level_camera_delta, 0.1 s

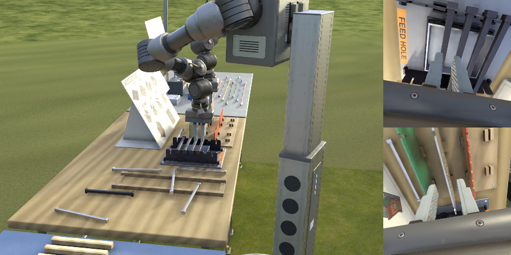R 71 558 2068, 0 100 0, 99 0 -16, 32. L 37 624 1802, -1 100 0, -98 -1 20, 16. Base. Camera 708, 0 31 95, 100 -1 0

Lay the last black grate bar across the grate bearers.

R500500499500500500500 L469489467500516500503
